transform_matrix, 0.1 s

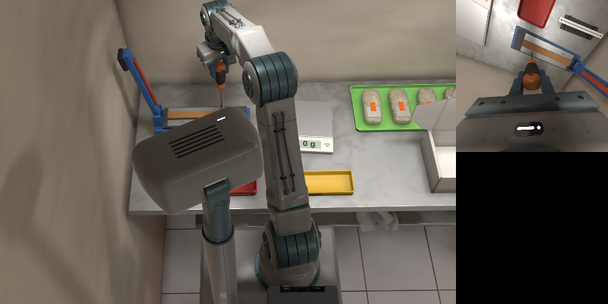R 598 169 1107, 4 2 -100, -46 89 0, 31. Base. Camera -448 110 2315, 54 2 -84, 0 -100 -3
matrix: -0.885 -0.465 0.036 0.598 -0.464 0.885 0.019 0.169 -0.041 0.000 -0.999 1.107; gripper: 0.031
base: 0.000 0.000 0.000

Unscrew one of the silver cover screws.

matrix: -0.999 0.023 0.041 0.599 0.023 1.000 -0.001 0.169 -0.041 0.000 -0.999 1.108; gripper: 0.022
